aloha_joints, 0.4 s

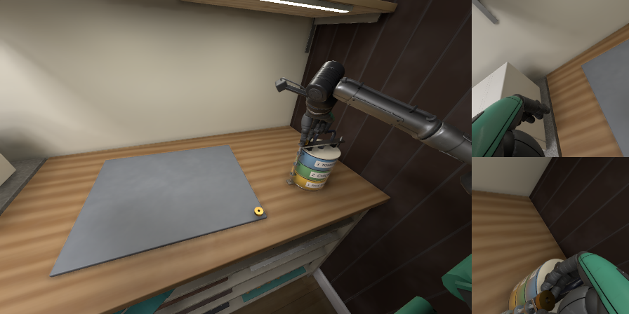R joints 92 77 -69 110 55 -102 82, 499 -428 199, 1 0 -100, 54 -84 1, 20, tips 15 28 125, 24 63 125, 6 63 125, -9 41 57, -21 40 52. L joints 100 84 -53 124 84 -97 46, 419 332 313, 0 0 -100, -98 -17 0, 96, tips 15 12 123, 21 -106 124, 4 -106 125, -13 -107 122, -28 -104 102. Torso joints 225. Base. Camera 151 -33 461, 74 -32 -59, -36 -93 5
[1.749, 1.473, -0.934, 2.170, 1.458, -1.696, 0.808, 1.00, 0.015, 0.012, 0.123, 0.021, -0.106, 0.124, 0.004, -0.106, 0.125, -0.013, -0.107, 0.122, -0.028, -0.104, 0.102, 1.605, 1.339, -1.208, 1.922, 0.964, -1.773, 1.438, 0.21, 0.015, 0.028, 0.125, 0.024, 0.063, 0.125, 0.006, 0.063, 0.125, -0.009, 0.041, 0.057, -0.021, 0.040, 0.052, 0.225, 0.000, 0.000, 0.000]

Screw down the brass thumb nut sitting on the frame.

[1.750, 1.474, -0.933, 2.172, 1.459, -1.696, 0.810, 1.00, 0.015, 0.012, 0.123, 0.021, -0.106, 0.124, 0.004, -0.106, 0.125, -0.013, -0.107, 0.122, -0.028, -0.104, 0.102, 1.605, 1.328, -1.205, 1.906, 0.966, -1.794, 1.452, 0.05, 0.016, 0.041, 0.121, 0.023, 0.058, 0.124, 0.006, 0.058, 0.123, -0.010, 0.041, 0.056, -0.021, 0.041, 0.051, 0.225, 0.000, 0.000, 0.000]
